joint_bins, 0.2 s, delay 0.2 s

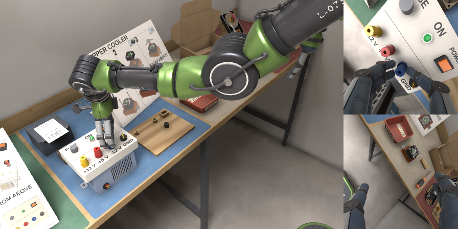R joints -14 -3 117 20 -113 31, 491 -79 217, 57 14 -81, 80 -30 51, 126, tips 0 -75 146, 12 74 147, -12 74 147. L joints 37 39 47 25 -77 108, 580 574 143, -20 12 -97, 82 -51 -24, 21, tips 0 19 145, 12 -18 147, -12 -18 147. Torso joints 826. Base. Camera -30 727 703, 66 -41 -63, -57 -82 -7

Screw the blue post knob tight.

128 128 128 128 128 128 255 128 128 128 128 128 128 128 128 128 126 127 130 99 139 196 42 128 128 128 128 128 128 128 128 128 128 128 128 128
